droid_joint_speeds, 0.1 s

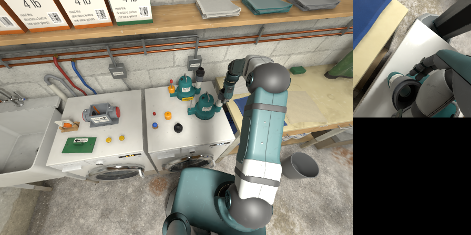R joints -5 51 77 53 170, 682 47 189, 58 16 -80, -77 -21 -60, 76, tips 14 0 124, 21 91 126, 4 91 125. Torso joints 792. Base. Head 15 58. Camera 7 191 879, 51 14 -85, 26 -97 0

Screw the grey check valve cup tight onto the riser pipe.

[0.00, 0.00, 0.00, 0.00, 0.00, 0.14, -0.013, 0.022, 0.000, 0.000, 0.000, 0.000, 0.000, 0.000, 0.000, 0.000, 0.000, 0.000, 0.00, 0.00, 0.00]
